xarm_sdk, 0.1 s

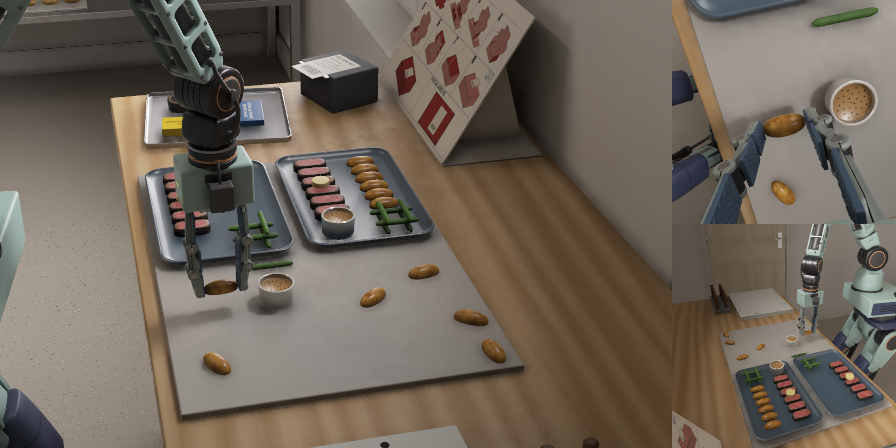R 361 125 68, 0 0 -100, 97 22 0, 48. Base. Camera 410 -1186 894, 7 87 -50, 100 -8 0
arm.set_servo_cartesian([361.3, 124.9, 67.6, 179.8, -0.1, 103.0])
arm.set_gripper_position(293)
base.move(0.0, 0.0, 0.0)

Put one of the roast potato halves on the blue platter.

arm.set_servo_cartesian([363.6, 167.7, 79.2, 180.0, -0.3, 102.3])
arm.set_gripper_position(289)
base.move(-0.2, 0.1, 0.0)
